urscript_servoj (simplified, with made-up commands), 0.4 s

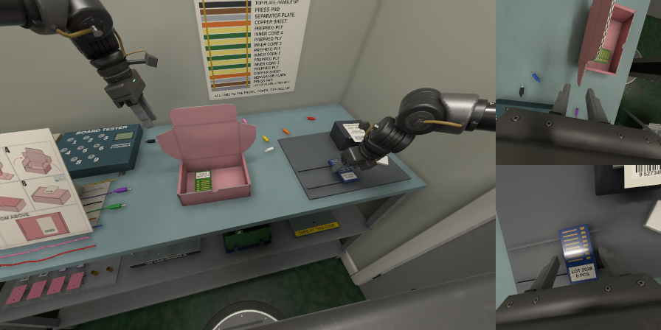R joints 111 65 -122 114 -60 -11 -47, 512 -435 45, 34 2 -94, 6 -100 0, 74. L joints 124 12 -133 66 -60 54 -122, 632 181 233, -6 -21 -98, -100 0 6, 30. Torso joints 703. Base. Head -10 47. Camera 129 -15 538, 67 -12 -73, -17 -98 0
right: servoj([1.9351, 1.1309, -2.1377, 1.9914, -1.0417, -0.1927, -0.8251])
right: rq_move(84)
left: servoj([2.1665, 0.2159, -2.3271, 1.1592, -1.0508, 0.9433, -2.1346])
left: rq_move(186)
set_torso([0.703])
set_base([0.000, 0.000, 0.0000])
set_head([-0.1748, 0.8202])

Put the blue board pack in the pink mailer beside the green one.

right: servoj([1.8968, 1.1302, -2.1416, 1.9811, -1.0077, -0.2153, -0.8430])
set_base([0.000, 0.000, 0.0002])
